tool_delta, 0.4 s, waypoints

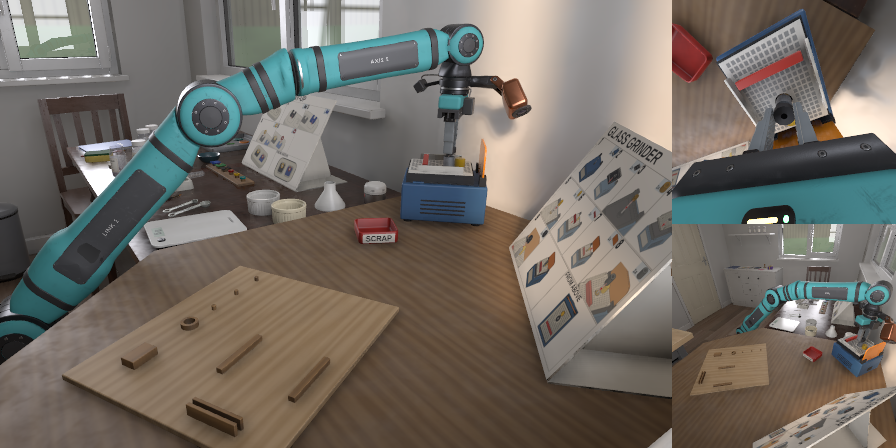R 263 247 1131, -1 100 0, 39 0 92, 26. Base. Camera 414, 0 36 93, 100 0 0

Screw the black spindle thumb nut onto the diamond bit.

R500499501500499613474 B500500500
